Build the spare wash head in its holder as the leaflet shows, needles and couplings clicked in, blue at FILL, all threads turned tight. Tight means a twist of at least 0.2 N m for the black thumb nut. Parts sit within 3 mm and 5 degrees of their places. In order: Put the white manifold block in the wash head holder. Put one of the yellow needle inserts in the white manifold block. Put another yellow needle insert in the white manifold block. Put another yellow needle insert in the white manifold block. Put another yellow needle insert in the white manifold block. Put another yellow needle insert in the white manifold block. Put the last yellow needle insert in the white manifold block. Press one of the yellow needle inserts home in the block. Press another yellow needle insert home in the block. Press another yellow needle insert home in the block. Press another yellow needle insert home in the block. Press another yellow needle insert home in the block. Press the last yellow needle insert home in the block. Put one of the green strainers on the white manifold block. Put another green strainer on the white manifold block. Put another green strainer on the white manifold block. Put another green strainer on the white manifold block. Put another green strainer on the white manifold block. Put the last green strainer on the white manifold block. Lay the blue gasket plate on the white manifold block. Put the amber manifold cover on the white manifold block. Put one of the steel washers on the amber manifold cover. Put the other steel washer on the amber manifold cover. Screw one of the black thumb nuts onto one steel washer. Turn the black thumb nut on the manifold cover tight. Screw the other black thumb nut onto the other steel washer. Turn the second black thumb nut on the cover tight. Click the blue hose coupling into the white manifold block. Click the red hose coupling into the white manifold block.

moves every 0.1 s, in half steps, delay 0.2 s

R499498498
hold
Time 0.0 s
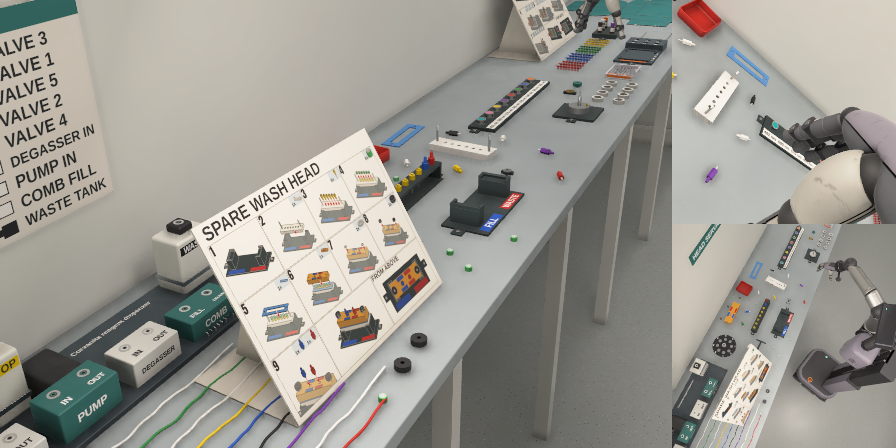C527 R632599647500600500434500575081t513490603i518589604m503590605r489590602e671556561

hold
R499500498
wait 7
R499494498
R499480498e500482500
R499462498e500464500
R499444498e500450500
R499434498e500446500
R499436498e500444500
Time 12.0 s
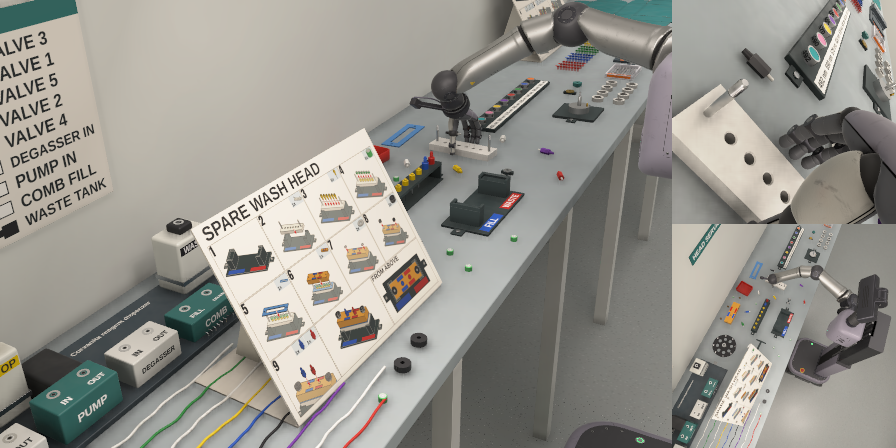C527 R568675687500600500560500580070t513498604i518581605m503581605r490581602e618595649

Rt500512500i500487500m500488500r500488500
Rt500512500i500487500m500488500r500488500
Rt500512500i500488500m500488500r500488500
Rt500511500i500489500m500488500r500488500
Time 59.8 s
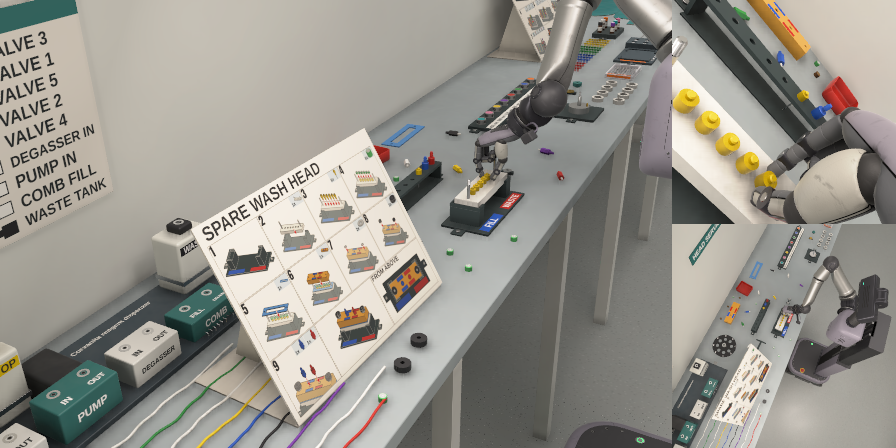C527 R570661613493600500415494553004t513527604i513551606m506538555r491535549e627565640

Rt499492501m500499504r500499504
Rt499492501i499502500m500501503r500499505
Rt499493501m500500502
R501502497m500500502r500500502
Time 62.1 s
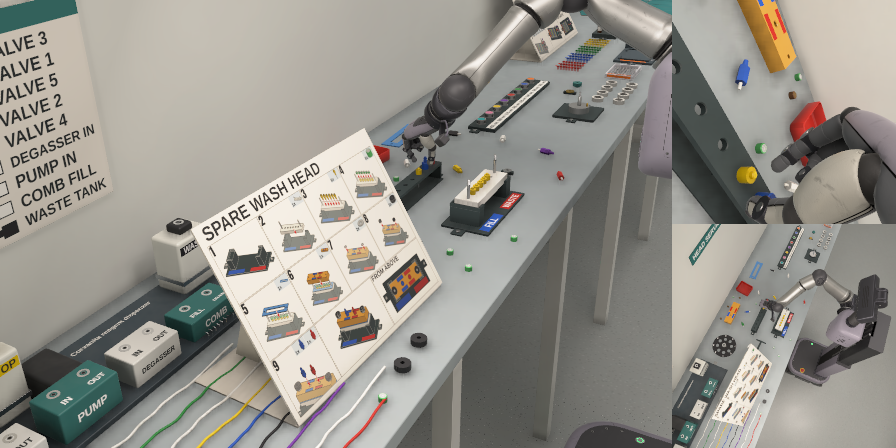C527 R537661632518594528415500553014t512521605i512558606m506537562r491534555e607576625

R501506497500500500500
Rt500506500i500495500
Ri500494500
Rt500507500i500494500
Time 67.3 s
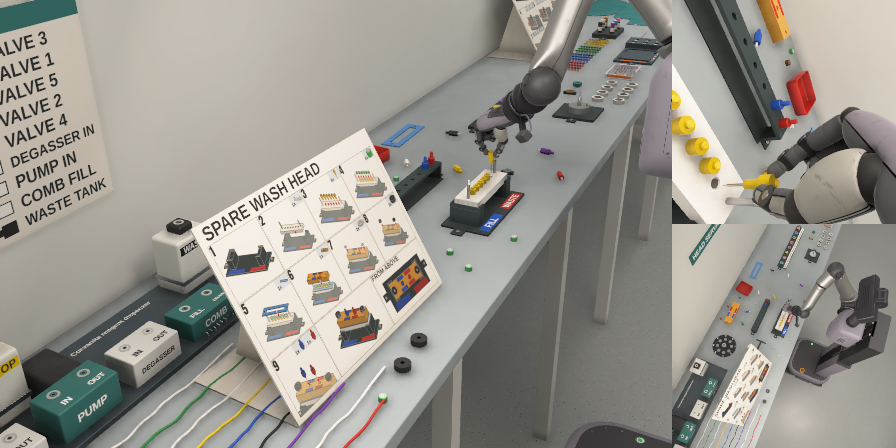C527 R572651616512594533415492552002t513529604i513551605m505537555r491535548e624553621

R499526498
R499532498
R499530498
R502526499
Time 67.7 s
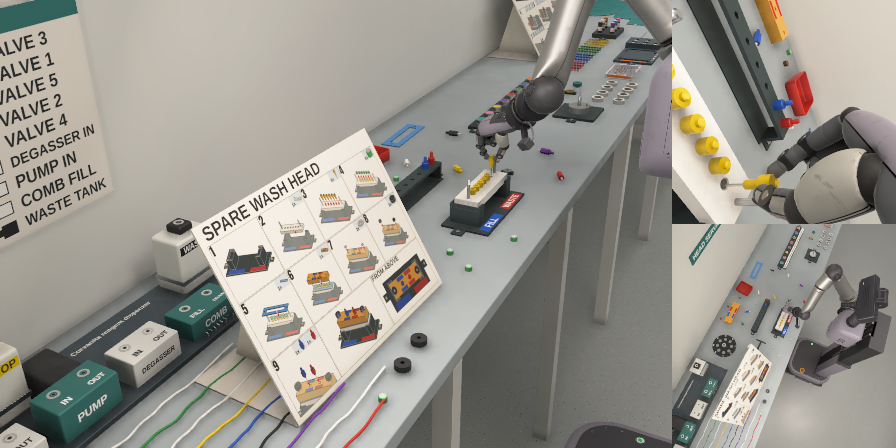C527 R572654616510593535415489552002t513529604i513551605m505537555r491535548e621555620

R500520500
R502518499
R499518498
R499516498
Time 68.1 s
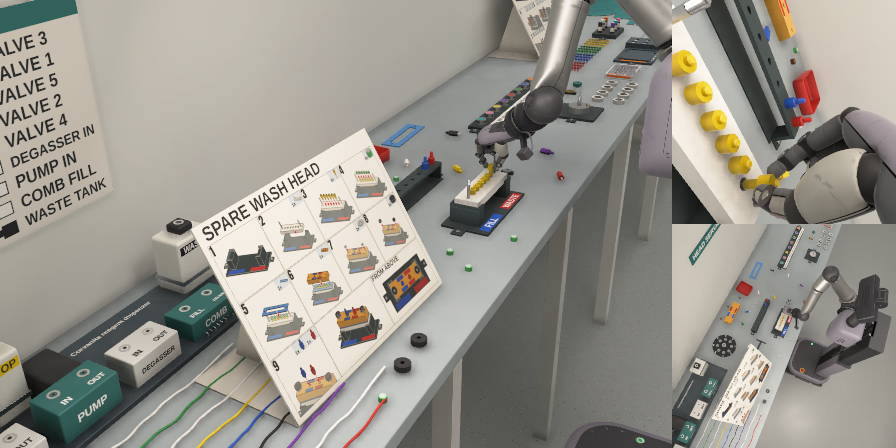C527 R572658616510593535415489552002t513529604i513551605m505537555r491535548e618558619

R499514498t500502499i501497499
Rt499500500i500499500
Rt500498500i500502500
Rt500497500i499503500
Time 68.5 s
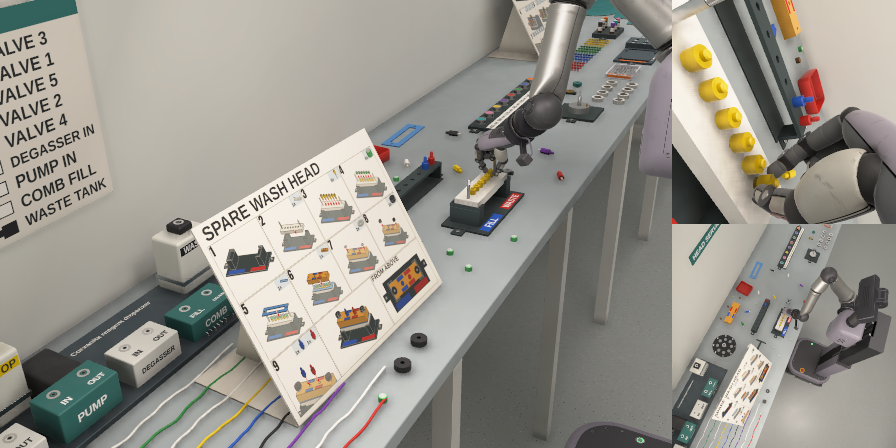C527 R572661616510593535415489552002t513529604i513551605m505537555r491535548e616559619

Rt501496500i500504500
Rt501493501i500505500m500500502r500499502
Rt501492501i500504500m500499503r500499504
Rt501491501m500498504r500499505
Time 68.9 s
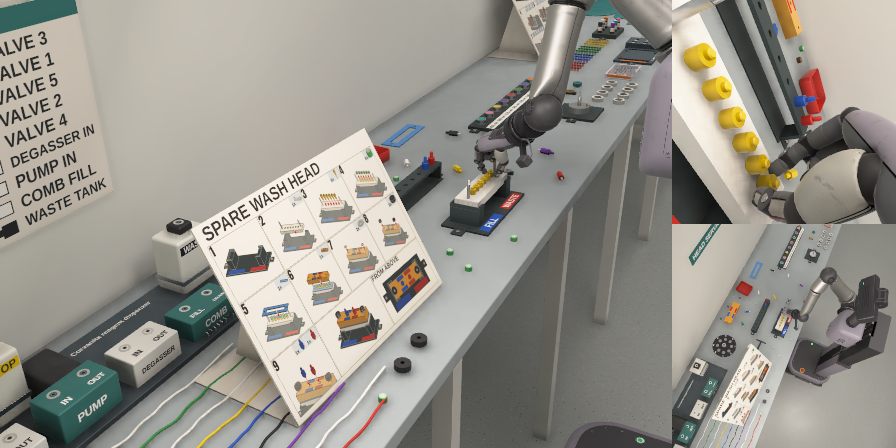C527 R572661616510593535415489552006t512527604i513554606m505537555r491535548e616559619

Rt501492501m500499503r500499505
Rt501493501
Rt501494501m500500502
hold
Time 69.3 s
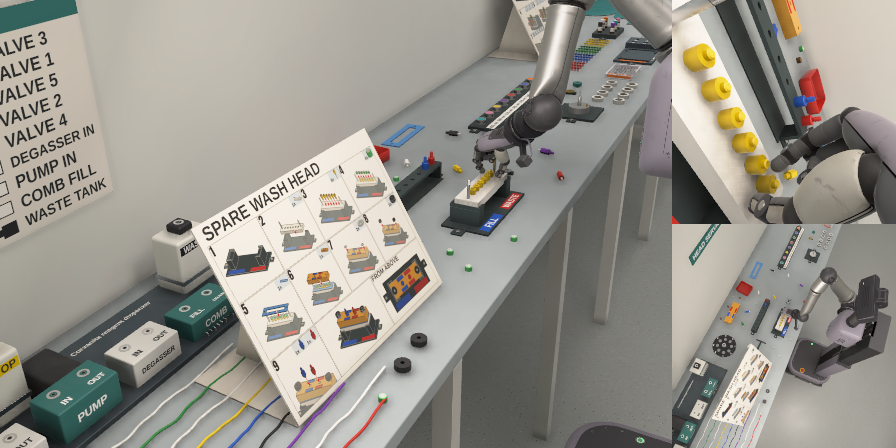C527 R572661616510593535415489552012t512522604i513558606m505535559r491534554e616559619

Rt502494501m500500502
Rm500501501
Rm500501501
Rm500501501
R502500499t503496500
R502486499m500501501
R502474499
R501474497t501500500
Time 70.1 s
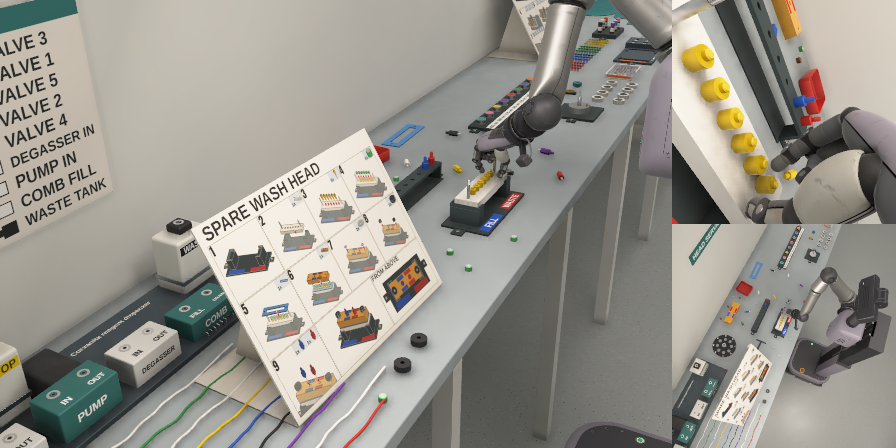C527 R572661616510593535415490552016t513518605i513558606m505536562r491534555e617559619

R501482497t499503500
Rt498504500
hold
Rt499502500
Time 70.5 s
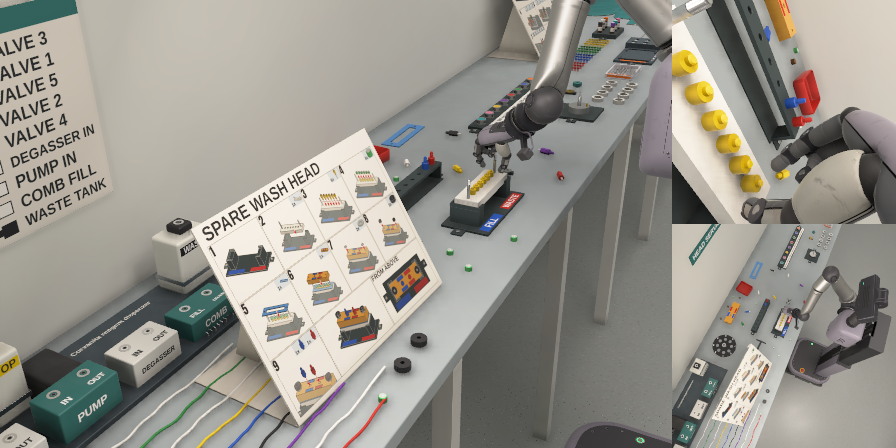C527 R572657616510593535415489552016t514519605i513558606m505537562r491534555e619557619

hold
Rt504502500i500502500m500500501
Rt523512498i500518500m499502514r500500506
Rt539528488i501539493m498523538r499506527
Rt539543474i506550484m498566537r496540545
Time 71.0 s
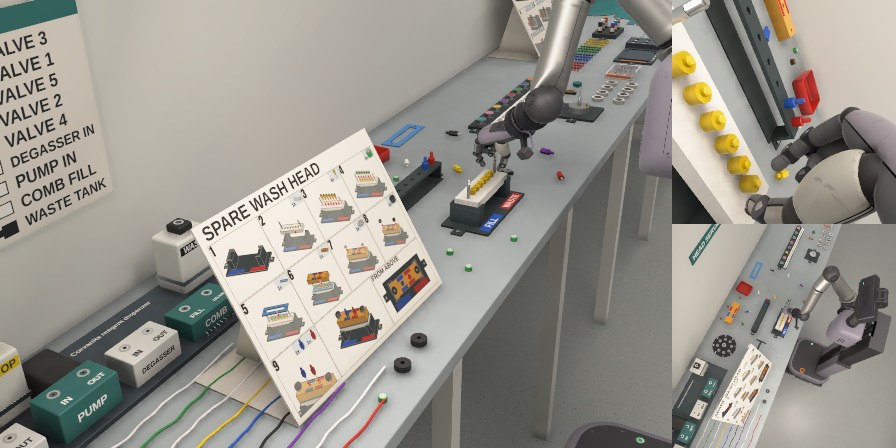C527 R572657616510593535415489552014t519523605i513562606m505536566r491533556e619557619

Rt519551464i508543478m499584513r494577529
Rt499549463i507522485m500571486r494578503
Rt487532476i505509492m501535480r498554485
Rt493509493i501500501m501510490r500518488
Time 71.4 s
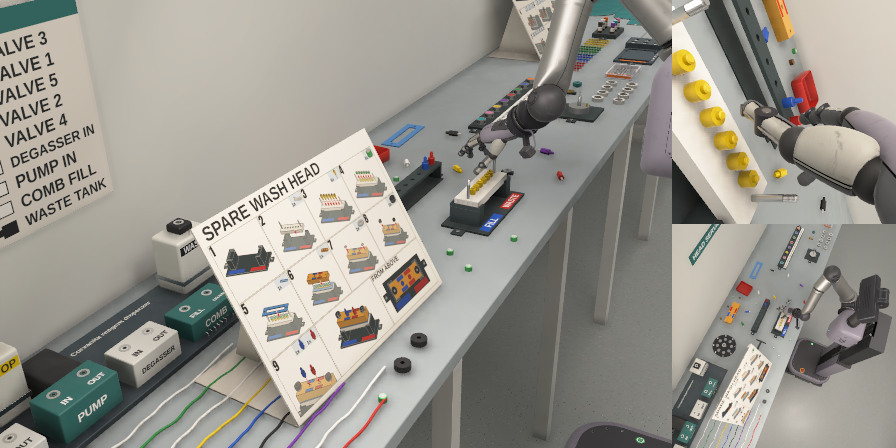C527 R573657616509593535415489552029t559575571i520615587m503617597r486599598e619557619

Rt496496504i496482514m500483511r501497502
Rt495482510i492455522m499444517r502464514
Rt485471510i493435517m501417491r505428499
Rt476463502i498443505m502432466r505428468
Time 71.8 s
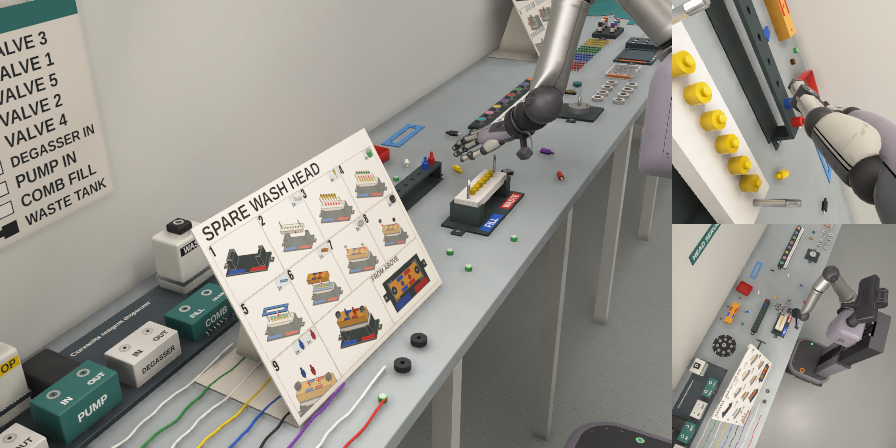C527 R572657616510593535415489552010t548580569i517599600m503606601r486606594e619557619

Rt476468495i501464498m504464459r504454459
Rt484479495i501485497m502492478
Rt491489497i500493498m500498494r501498490
Rt497497499i500496499m500499497r500499494
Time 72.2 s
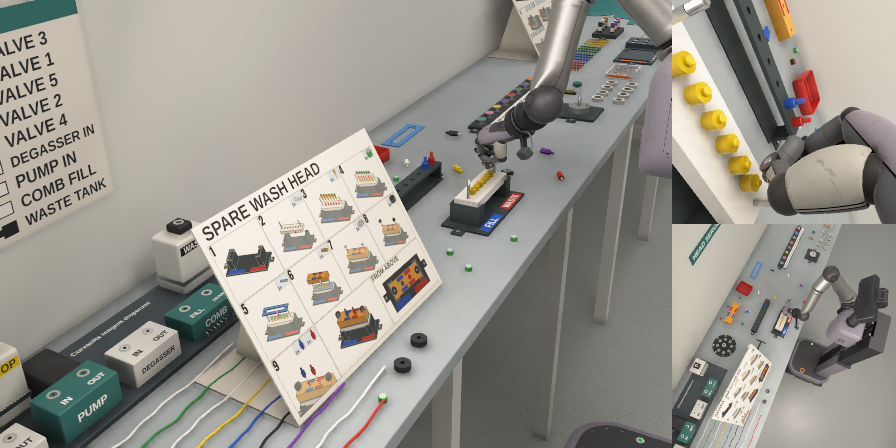C527 R572657616510593535415489552000t523541570i514544606m505537565r492534562e619557619

R500496500496500501500t499499499r500500496
R501490502488500503500t499499499m500500498r500500497
R500484506477500503500
R501480508470498501500
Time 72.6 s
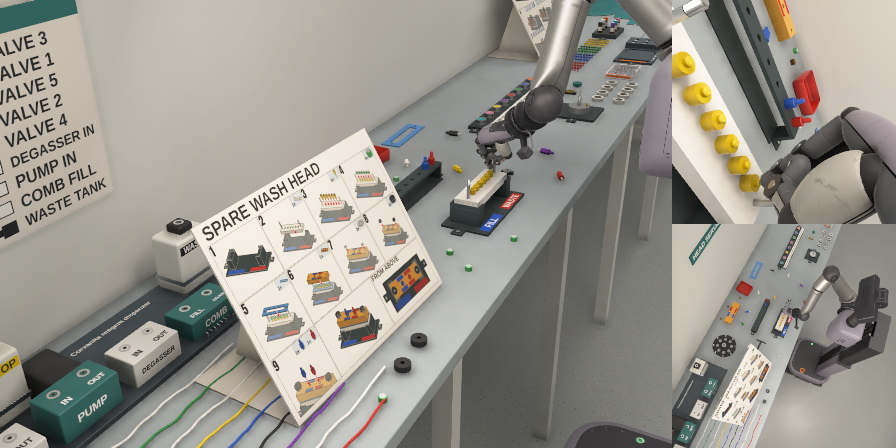C527 R572657616509594533415490552000t519538568i514540605m505536562r492533556e620556620

R501484508468498502500t499500500
R500498506473498502500
R501512504481500501500
R501524502489500500500
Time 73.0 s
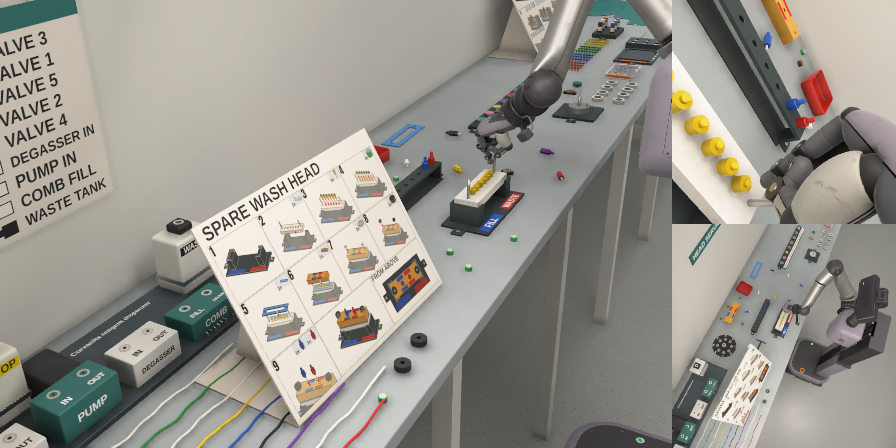C527 R572655617508598517415498553000t518537568i514540605m505537562r492533556e627555629

R500530500
R499532498
R499528498
hold
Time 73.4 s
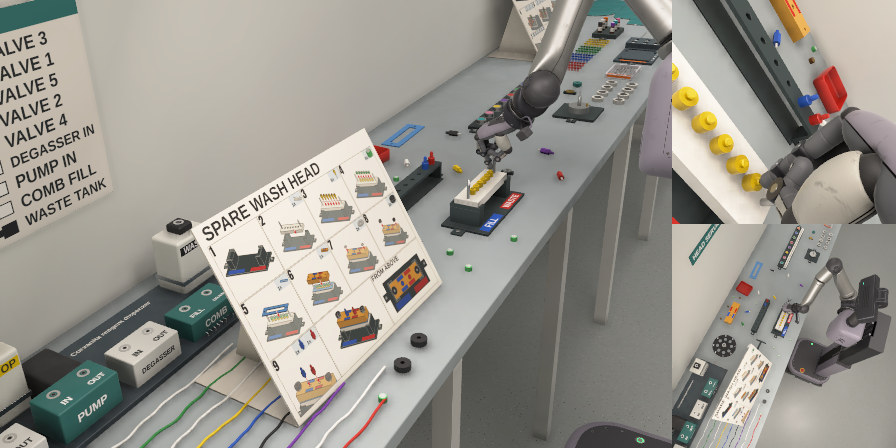C527 R572659617507599512415500553000t518537568i515539604m505537562r492533556e626558631

R503512497i500502501
R503498497
R498488490493500503500i499504501
R488480477478500511500
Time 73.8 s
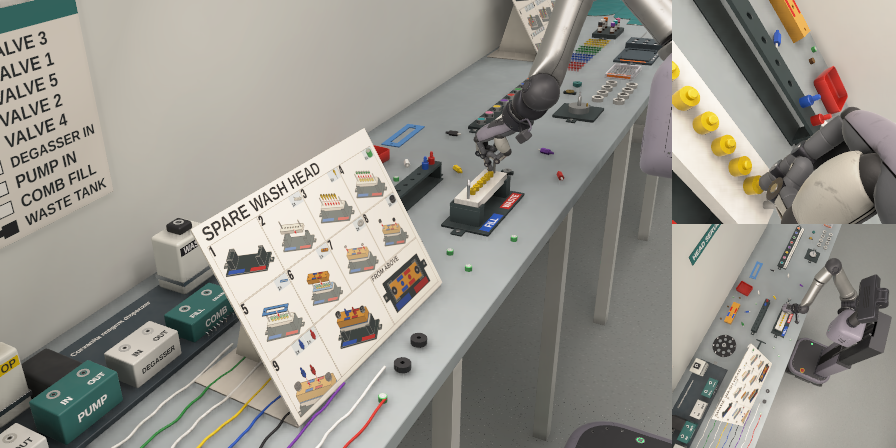C527 R572659617507599512415499553000t518537568i515539604m505537562r492533556e626558631

R484484472475500514500
R489500478481500512500
R496518489i500502501
R498528494i500501501
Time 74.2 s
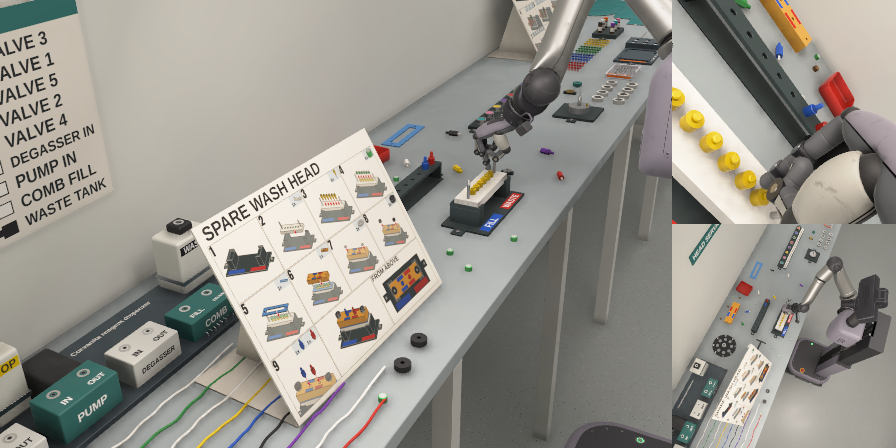C527 R570657614501600502415500553000t518537568i515539604m505537562r492533556e629558635

R499526498
hold
R503512497
R505498496i499503501
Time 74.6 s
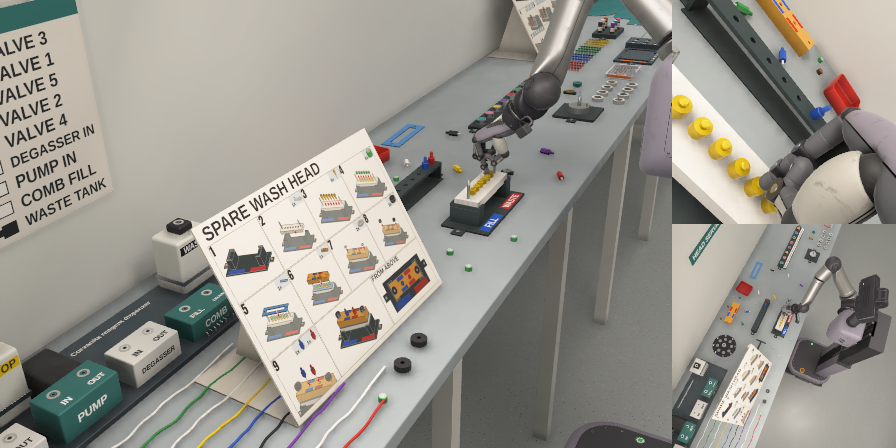C527 R569659613499600501415499553000t518537568i515538604m505537562r492533556e627560636

R499488487
R489480472i499503501
R482484466
R485500474i500500501
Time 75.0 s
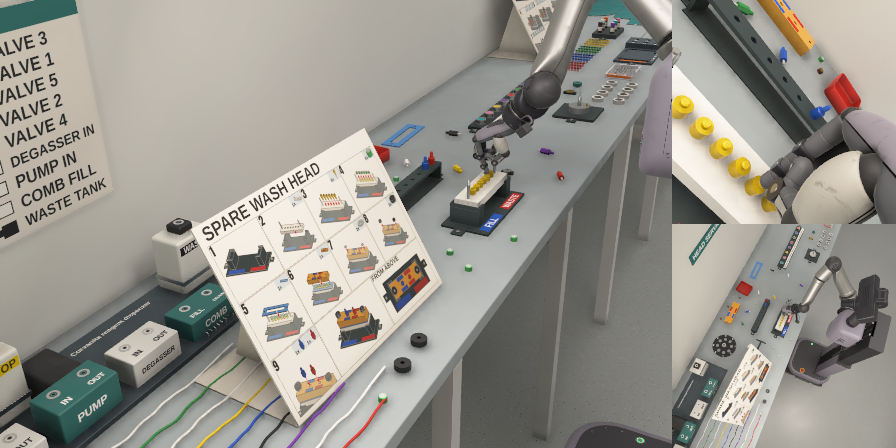C527 R569658612500600500415500553000t518537568i514541605m505537562r492533556e628559634

R492518486i500499500
R497528497
R500526500
hold
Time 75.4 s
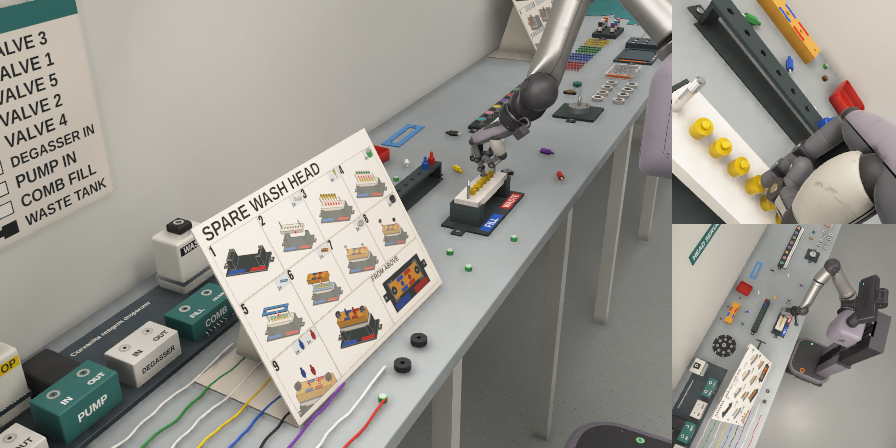C527 R567659609500600500415499553000t518537568i515539604m505537562r492533556e625560632

R504512499
R504498499i499504501
R500488489
R490480474
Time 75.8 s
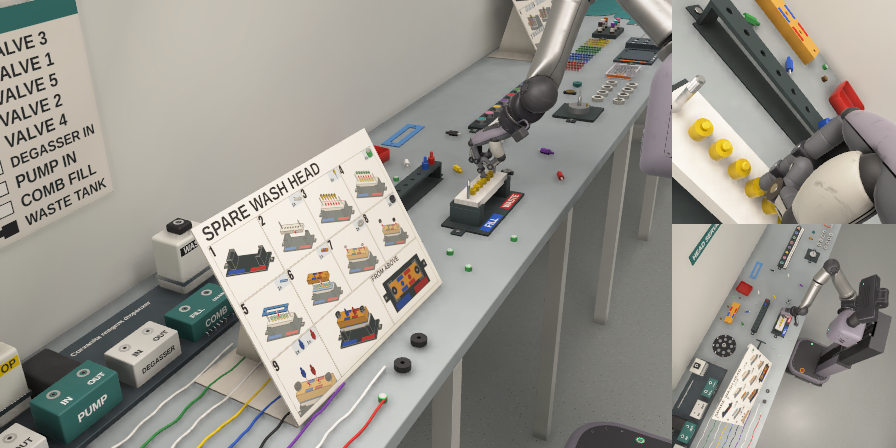C527 R567659609499600500415499553000t518537568i515538604m505537562r492533556e624560632

R483484468i499504501
R485500474i500502501
R492518486
R498528494
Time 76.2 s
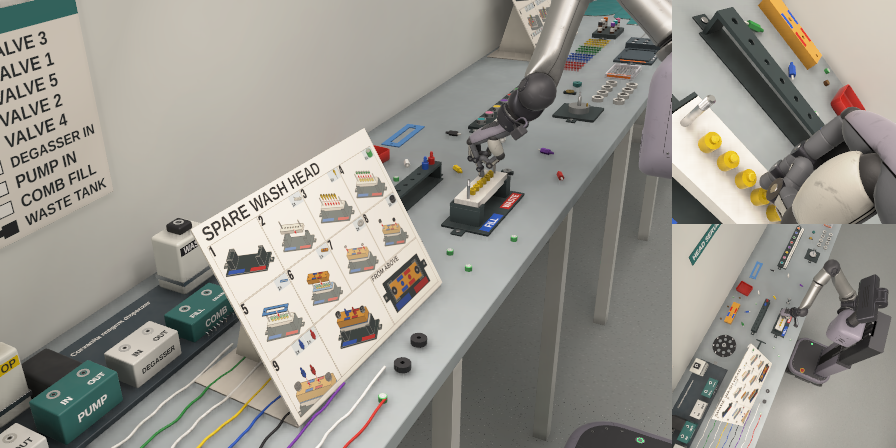C527 R565657605500600500415500553000t518537568i515540604m505537562r492533556e623559629

R500526500i499500500
Ri500501500
R504512499
R504498499i499503501
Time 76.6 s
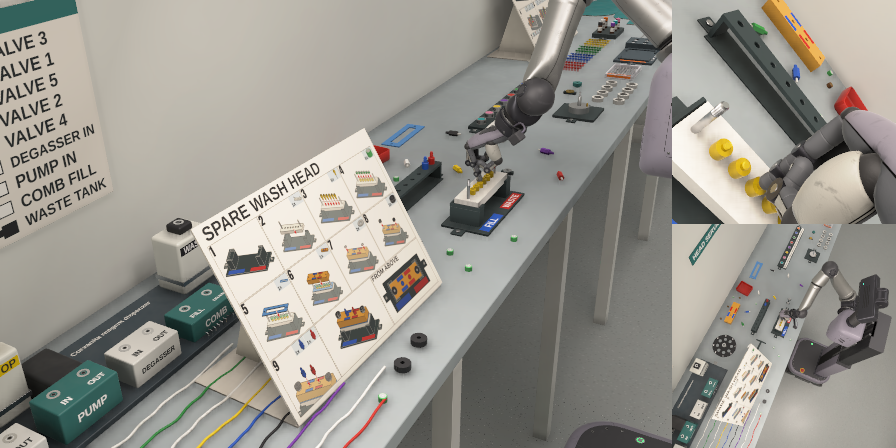C527 R564659605499600501415499553000t518537568i515538604m505537562r492533556e621560629

R499488487i500501501
R490480474i499501501
R483484468i500502501
R486500475i500501500
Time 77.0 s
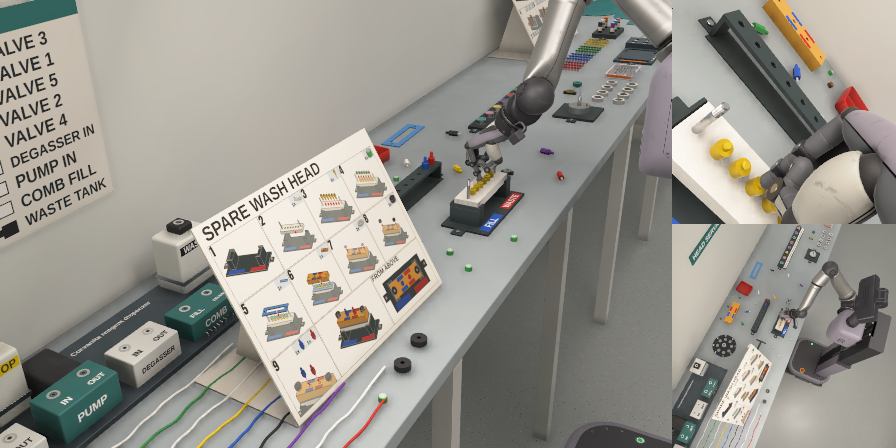C527 R564658604500600500415500553000t518537568i515540605m505537562r492533556e622560629

R492518486
R498528494
R499526498
Ri500501500
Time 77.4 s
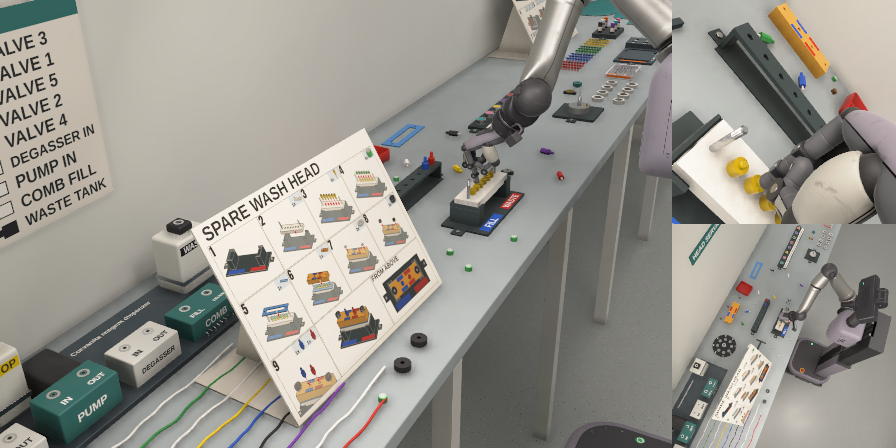C527 R562658601500600500415500553000t518537568i515539604m505537562r492533556e619560626

R504512499i500501500
R504498499
R499486487
R489480472i499502501
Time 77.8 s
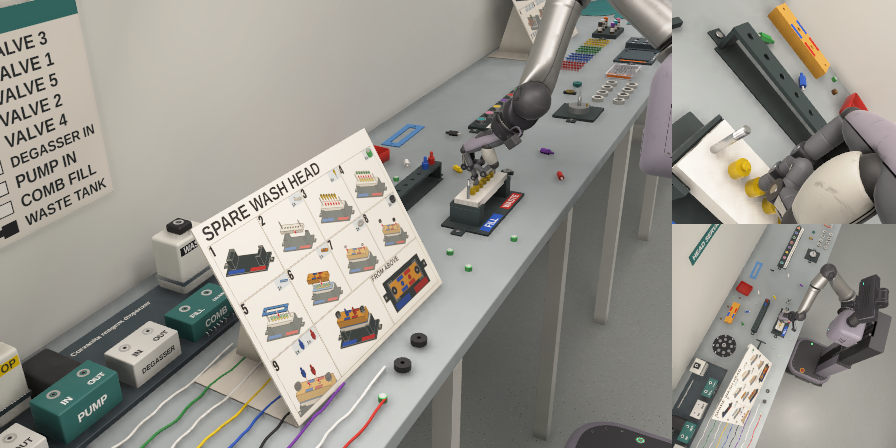C527 R562659601499600500415499553000t518537568i515537604m505537562r492533556e619561626

R485484467i499502501
R488500475
R493516488i500502501
R499528496i500501500
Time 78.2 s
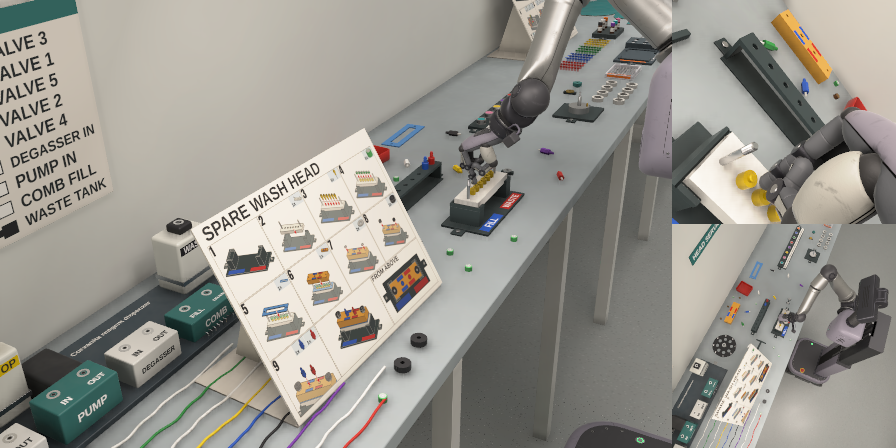C527 R560657597500600500415500553000t518537568i515540604m505537562r492533556e618560623

R499526498
hold
R503512497i500502501
R504498499
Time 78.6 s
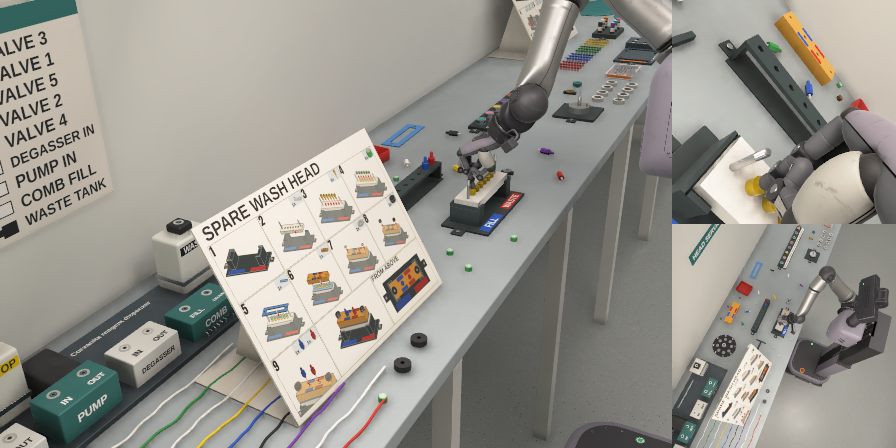C527 R559659597499600500415499553000t518537568i515538604m505537562r492533556e616561622

R509480505
R514460518i499503501
R521444530
R525438535i500501500
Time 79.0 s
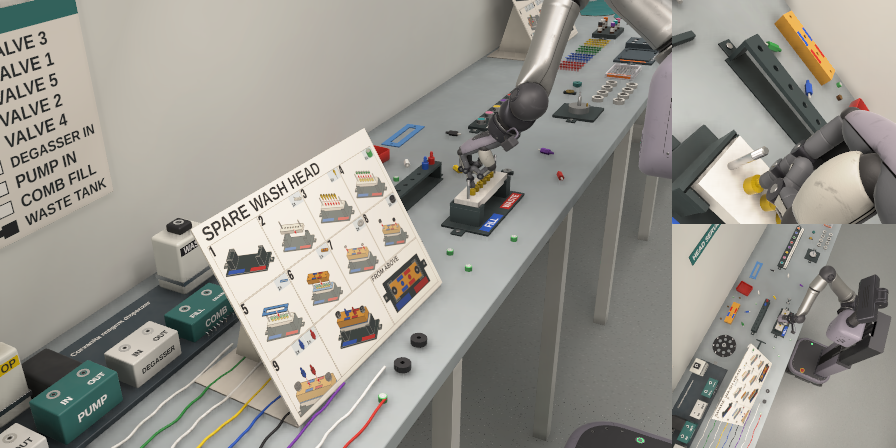C527 R560658597500600500415500553000t518537568i515540605m505537562r492533556e617561623

R523450530i500499500
R514468518
hold
hold
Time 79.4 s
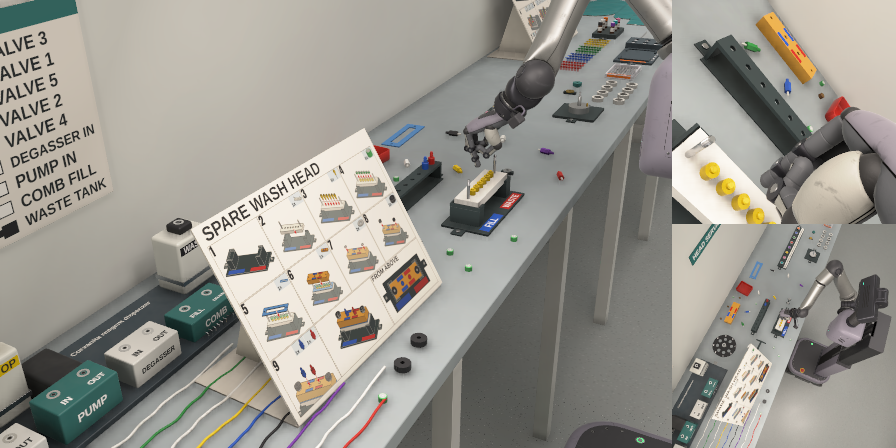C527 R564648603500600500415500553000t518537568i514541605m505537562r492533556e627554627

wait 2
Rt500500502i500503501
Rt499498514i498515503
Rt497484532i498532503
Rt496464534i499541499
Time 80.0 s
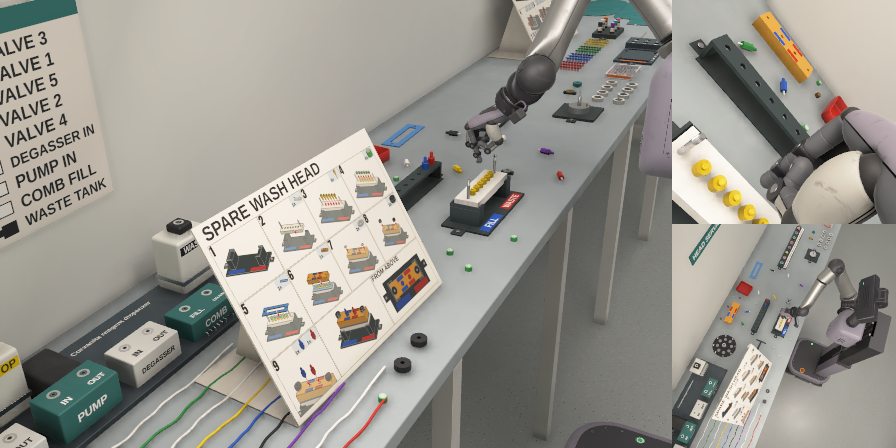C527 R564648603500600500415500553000t518537569i514542605m505537562r492533556e628554627

Rt496456521i500536496
hold
Rt499483499
Rt499493498
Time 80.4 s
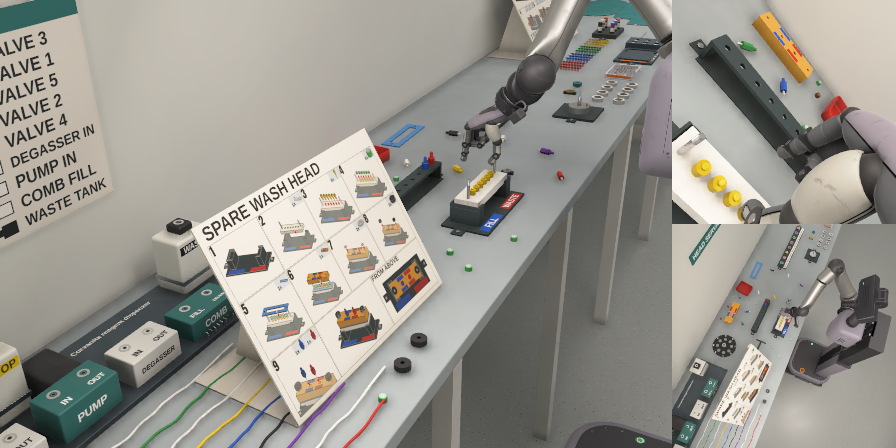C527 R564648603500600500415500553037t514508605i513578607m505537562r492533556e628554627

Rt500497499
hold
Rt500499500
hold
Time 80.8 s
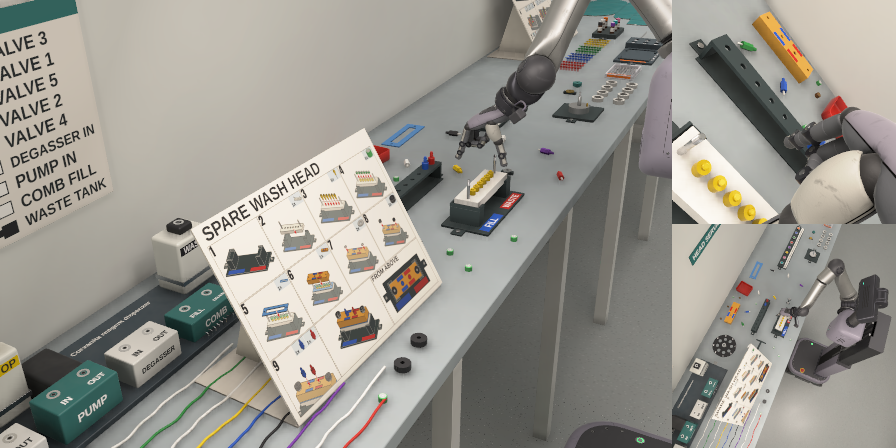C527 R564648603500600500415500553058t513490603i513585605m505537562r492533556e627554627

R503498492t500512501i500494500
R511498478t500517501i500488500
R521502455
R532512429t500512500i500489500
R541526408t500514500i500488500
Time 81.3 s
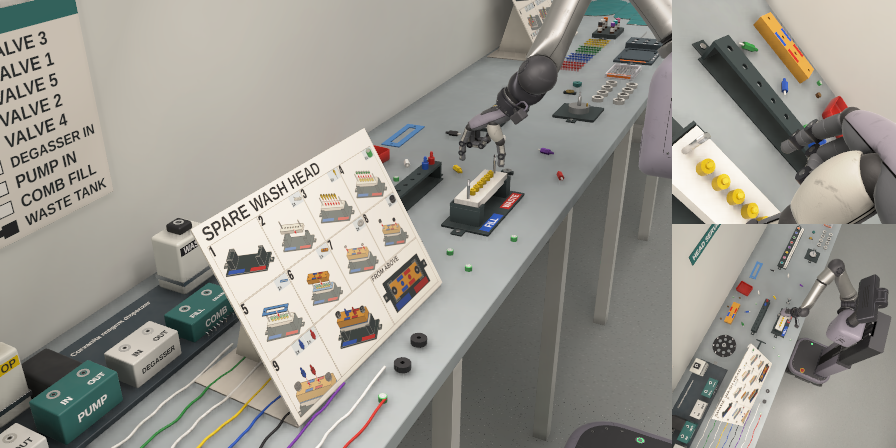C527 R565648600500600500415500553039t513504604i513575605m505537562r492533556e627554626

R547540397t500513500i500488500
R548552395t500511500i500489500
R547560402t500502500i500497500r500500499
R540564417t500498500i500499500
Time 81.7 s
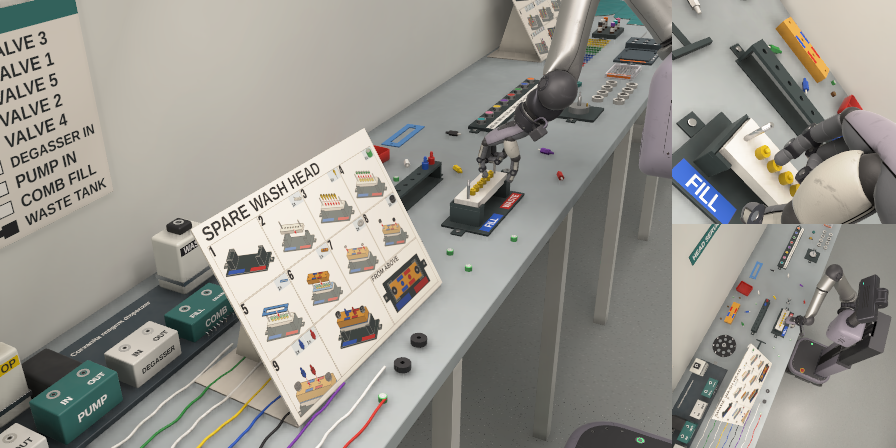C527 R572653585500600501415499553019t513518604i513561605m505537562r492533556e620554616

R530560441t500499500i500498500
R517550463t500505499i500492499m500500499
Rt500501500i500499500m500500501
R503514492t500505499i500495499m500500499
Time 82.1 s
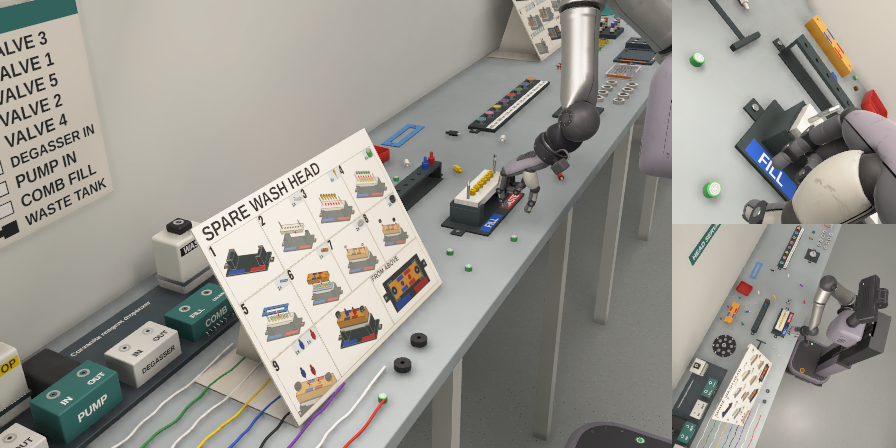C527 R577663574500600501415500553016t513518604i513558605m505537562r492533555e611560605

Rt500500501i500502500m500500501r500500501
Rt500502500i500497500m500500499r500501500
Rt500500501i500502500m500500501
R500502500e497506508
R495518498e483524511
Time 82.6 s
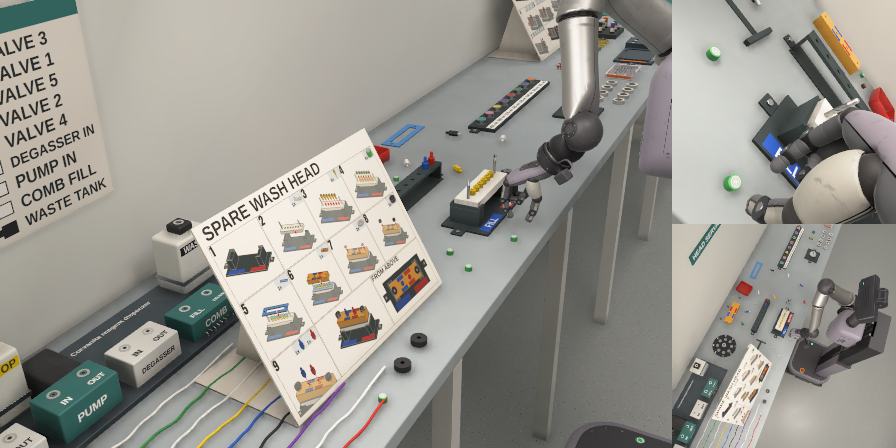C527 R578665573500600500415500553012t513521604i513556605m505537562r492534555e610561604

R490540496e467548513
R488554496e458564514
R490558497e458570519
R495544498e470556516
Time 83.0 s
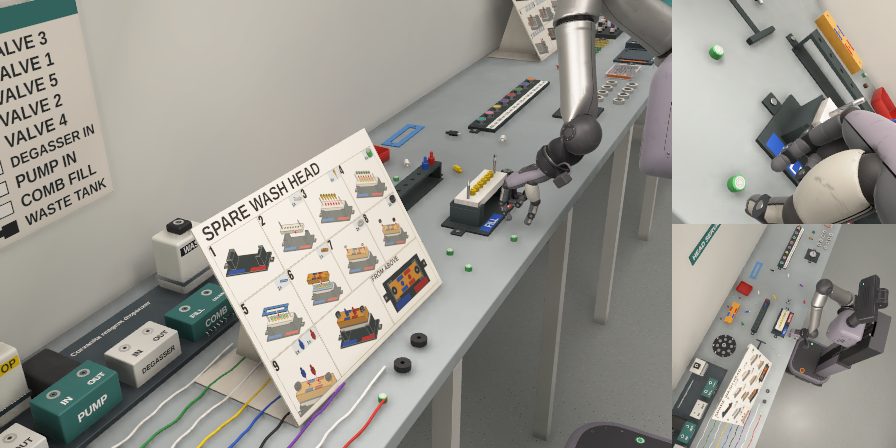C527 R577667573500600500415500553013t513521605i513557605m505537563r492534555e608565605

hold
hold
Rt500505499
Rt500507500i500492501
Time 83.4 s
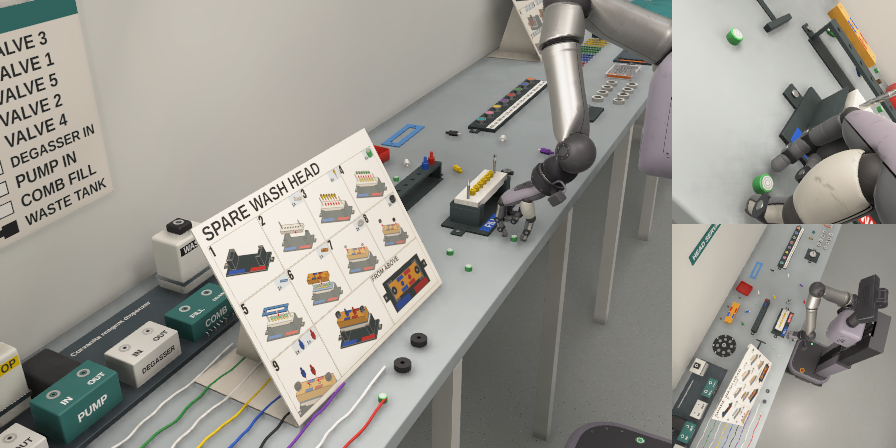C527 R576675572500600500415500553013t513521605i513557605m505537563r492534555e602574608

hold
Rt500505500i500495500
Rt500504499i501494498m500500499
Rt500502499i501497499
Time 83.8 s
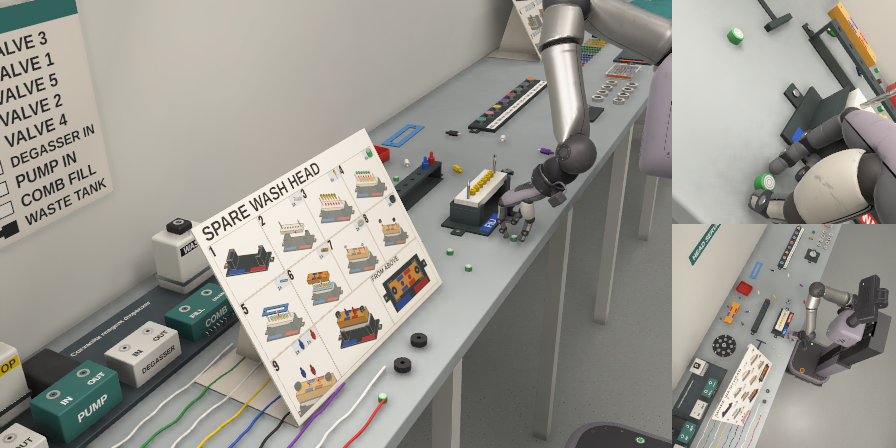C527 R576675572500600500415499553005t513527605i513553606m505537563r492534555e602574608

Ri500498500
Rt500505499i500495499
Rt501510497i501491497m500500497r500500498
hold
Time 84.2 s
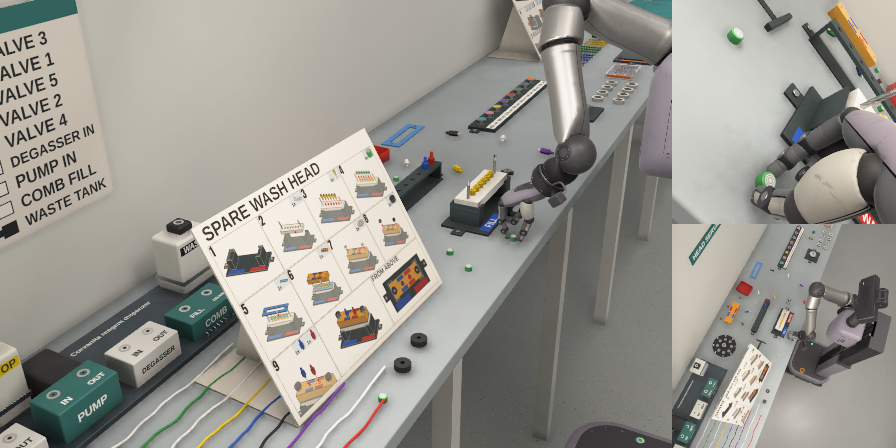C527 R576675572500600500415500553003t513528604i513551606m505537562r492534555e602574608

Rr500500498
Rm500500497r500500498
Rr500500498
R500492500m500500497r500500498e502500510
R500468500e512488523
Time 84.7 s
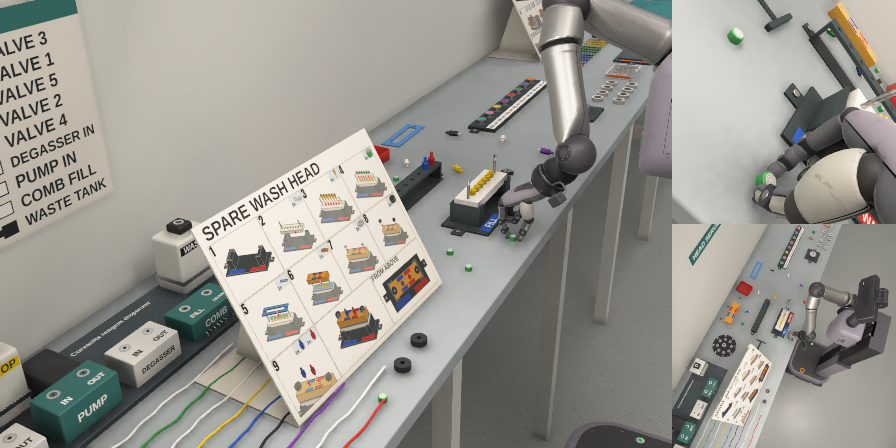C527 R576675572500600500415500553002t513530604i513550605m505537558r492534552e602574608

R494436507i501491497m500500498r500500498e527466535
R485404521501500502500e548442550
R473388541m500500498r500500498
R459388564501500504500
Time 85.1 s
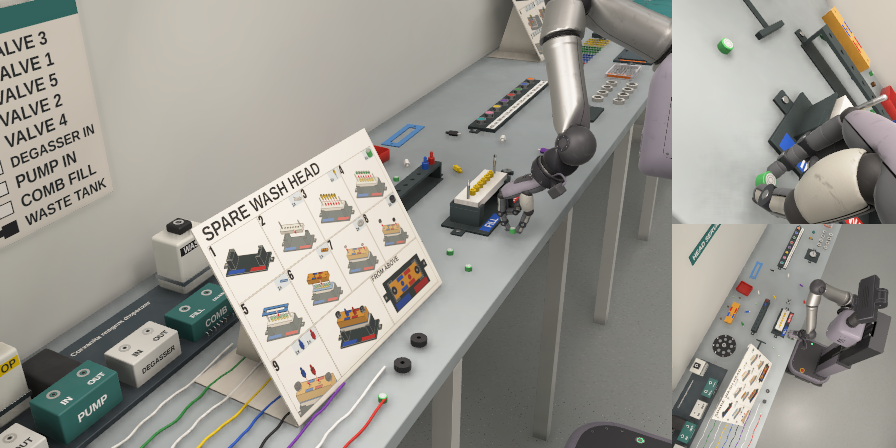C527 R575667574500600500415499553002t513530604i513550605m505537555r492534550e606570613

R443404583m500500498r500501498
R432434598503500503500
R434470598503500503500
R449508577
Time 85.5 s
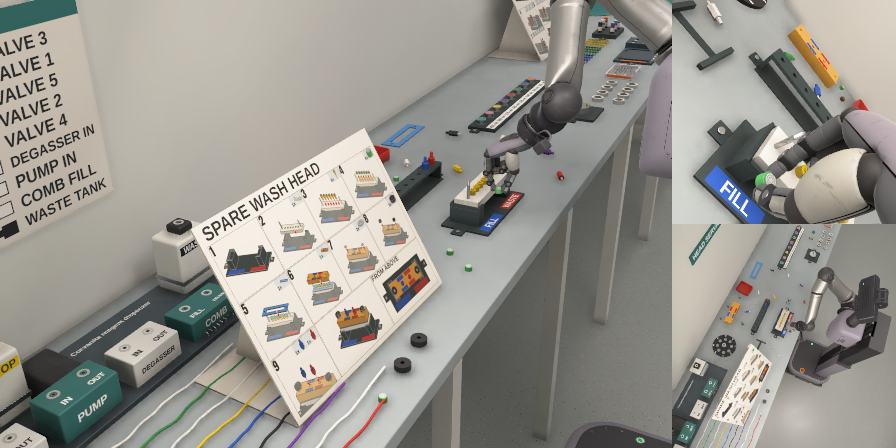C527 R567651586498600501415498553002t513530604i513550605m506537553r492535548e617562625

R467530548
R484528524501500502500
hold
hold
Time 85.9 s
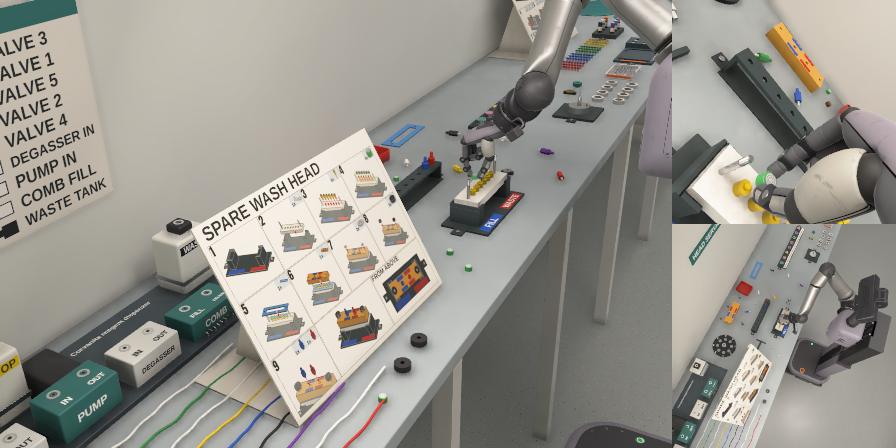C527 R560654596497600502415497553002t513530604i513550605m506537553r492535547e618564630

hold
R501500497
hold
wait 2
R501498497
